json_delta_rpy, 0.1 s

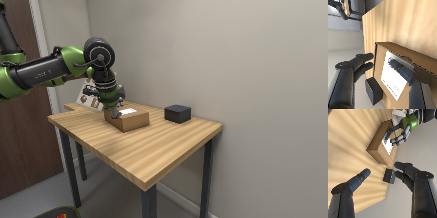R 419 -181 174, 51 68 -53, 32 42 85, 53, tips 0 -36 146, 12 35 147, -12 34 147. L 484 16 106, 11 -79 -60, -7 60 -80, 37, tips 0 26 145, 12 -28 147, -12 -27 147. Base. Camera 197 -758 325, 58 77 -28, 80 -60 0

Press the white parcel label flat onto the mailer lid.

{"left": {"position": {"x": 0.4, "y": -1.1, "z": 7.1}, "grip": 0.31}}
